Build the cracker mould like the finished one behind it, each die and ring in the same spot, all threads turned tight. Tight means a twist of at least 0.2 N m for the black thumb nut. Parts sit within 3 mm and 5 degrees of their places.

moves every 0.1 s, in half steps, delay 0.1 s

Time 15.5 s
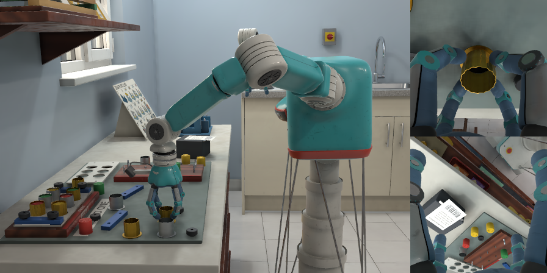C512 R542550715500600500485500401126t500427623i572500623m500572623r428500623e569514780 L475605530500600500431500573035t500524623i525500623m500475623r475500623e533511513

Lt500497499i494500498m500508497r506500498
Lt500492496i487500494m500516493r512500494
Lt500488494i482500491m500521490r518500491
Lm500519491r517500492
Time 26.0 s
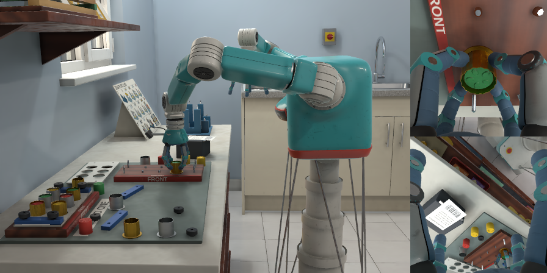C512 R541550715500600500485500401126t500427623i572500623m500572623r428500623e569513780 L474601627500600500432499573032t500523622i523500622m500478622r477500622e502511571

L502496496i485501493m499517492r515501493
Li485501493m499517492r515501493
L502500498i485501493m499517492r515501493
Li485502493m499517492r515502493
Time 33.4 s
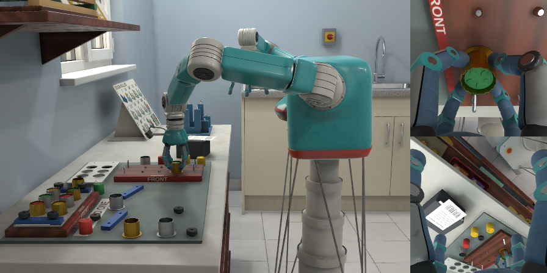C512 R541550715500600500485500401126t500427623i572500623m500572623r428500623e569513780 L474601627500600500432500573031t500522622i523500622m500478622r477500622e502511571

L502504498i485503494m499518492r515503494
Li485503494m499517492r515503494
L501500494i485503494m499517492r515503494
Li485503494m499517492r515503494
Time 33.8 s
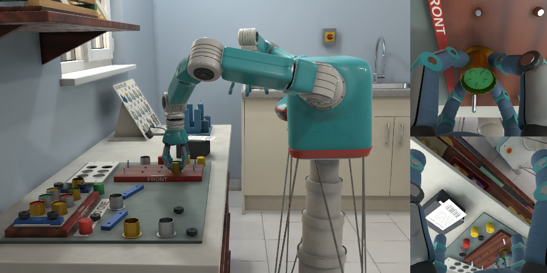C512 R542550715500600500485500401126t500427623i572500623m500572623r428500623e569513780 L474601627500600500432499573031t500523622i523500622m500478622r477500622e502511570

L501498494i485503494m499517492r515503494
L501496496i485503494m499517492r515503494
L500498498i485503494m499517492r515503493
L500500498i485503494m499517492r515503493
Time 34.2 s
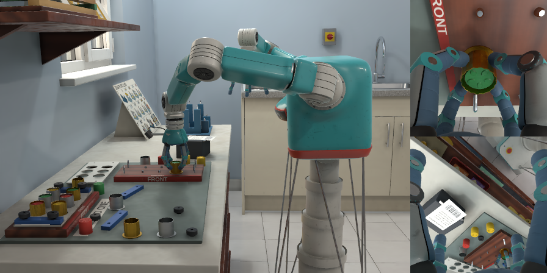C512 R541550715500600500485500401126t500427623i572500623m500572623r428500623e569513780 L474601627500600500432500573032t500522622i523500622m500477622r477500622e502511570

L500502498i485503494m499517492r515503493
Li485503494m499517492r515503494
L500502498i485503494m499517492r515503494
Li485503494m499517492r515503494
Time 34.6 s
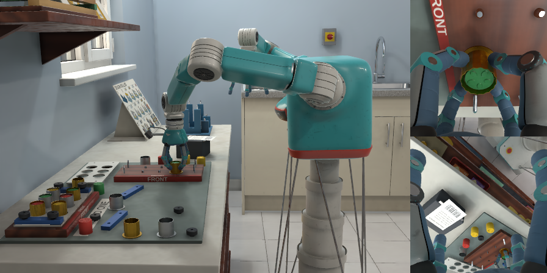C512 R542550715500600500485500401126t500427623i572500623m500572623r428500623e569513780 L474601627500600500432500573032t500522622i523500622m500477622r477500622e502512570

L498500498i485503494m499517492r515503494
L496498498i485503494m499517492r515503494
L498498500i485503494m499517492r515503493
L500496500i486503494m499518492r515503493
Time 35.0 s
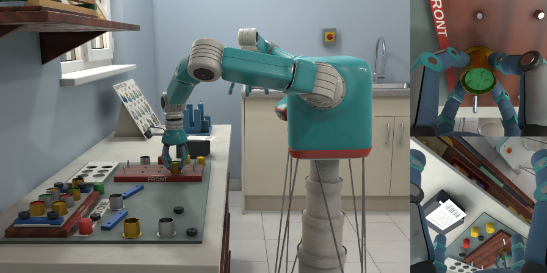C512 R542550715500600500485500401126t500427623i572500623m500572623r428500623e569513780 L473601627500600500432500573032t500522622i523500622m500477622r477500622e502512571

Li485503494m499518492r515503493
L500500498i485503494m499518492r515503494
Li485503494m499518492r515503494
L500502498i485503494m499518492r515503494
L502504500i485503494m499517492r515503493
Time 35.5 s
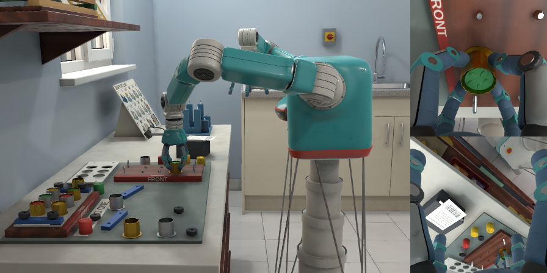C512 R542550715500600500485500401126t500427623i572500623m500572623r428500623e569513780 L473601627500600500432500573032t500522622i522500622m500477622r477500622e502512571

L500502500i486503494m499517492r515503493
L500498502i485503494m499518492r515503493
L501500504i485503494m499518492r515503494
L501498504i485503494m499518492r515503494
L501496504i485503494m499518492r515503494
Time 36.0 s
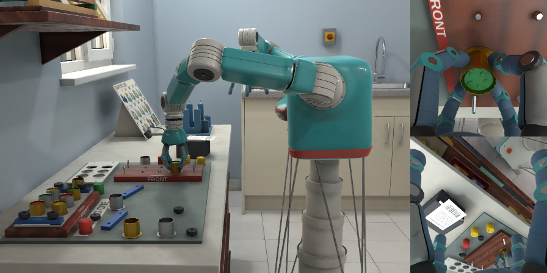C512 R542550715500600500485500401126t500427623i572500623m500572623r428500623e569513780 L473601627500600500432500573032t500522622i523500622m500477622r477500622e502512571

L503496504i485503494m499518492r515503494
L503494506i485503494m499518492r515503494
L504494502i485503494m499518492r515503494
L502496500i485503493m499518492r515503493
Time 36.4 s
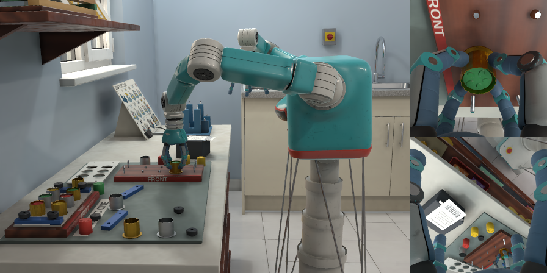C512 R541550715500600500485500401126t500427623i572500623m500572623r428500623e569513780 L473601628500600500432500573032t500522622i523500622m500477622r477500622e502512571

L502500500i485503493m499518492r515503493
L502502500i485503493m499518492r515503493
L502502500i485503494m499518492r515503494
L502502502i485503494m499518492r515503494
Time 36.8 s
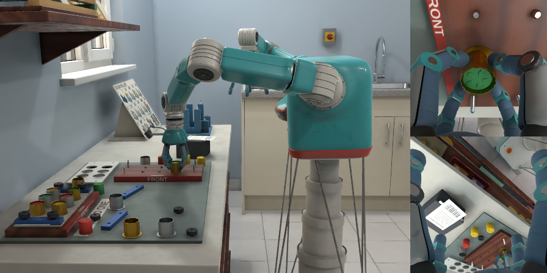C512 R542550715500600500485500401126t500427623i572500623m500572623r428500623e569513780 L474601628500600500432500573032t500522622i523500622m500477622r478500622e502512571

Li485503494m499518492r515503494
L504500502i485503494m499518492r515503494
L506498503i485503494m499518492r515503494
L504500502i485503493m499518492r515503494
L504500501i484503493m499518492r514503494
L504502501i485503493m499518492r514503494
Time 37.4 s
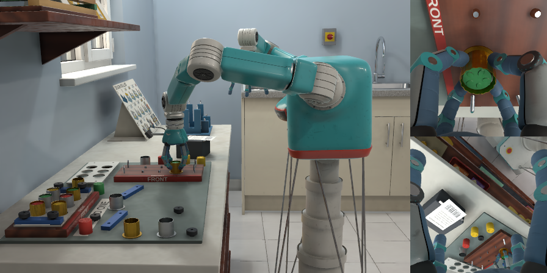C512 R542550715500600500485500401126t500427623i572500623m500572623r428500623e569513780 L474601628499600500432500573031t500522622i523500622m500477622r478500622e502512571

L502502500i485503493m499518492r514503494
Li485503493m499518492r514503494
L506500501i485503494m499518492r514503494
L508500501i485503494m499518492r514503494
L508498503i485503494m499518492r514503494
L510496501i484503493m499518492r514503494
